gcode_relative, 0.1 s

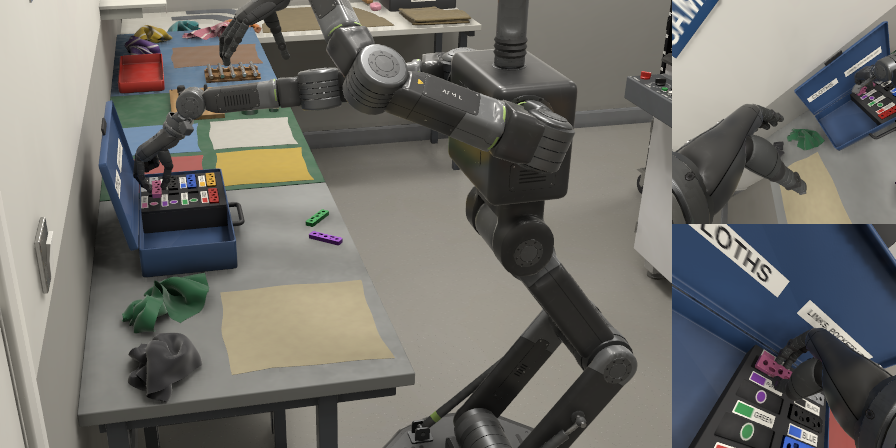R 727 -369 954, 0 0 -100, 100 -2 0, 17, tips 15 29 124, 24 61 126, 6 61 125, -10 42 56, -22 42 51. L 500 -74 1337, 0 0 -100, -100 0 0, 96, tips 15 12 123, 21 -106 124, 4 -106 125, -13 -107 122, -28 -104 102. Base. Camera 680 1653 1808, -17 -88 -44, -98 20 -1

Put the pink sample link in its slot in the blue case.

T1 G91 G1 X0.0 Y0.9 Z-1.2 A0.0 B0.0 C0.0 S2.2
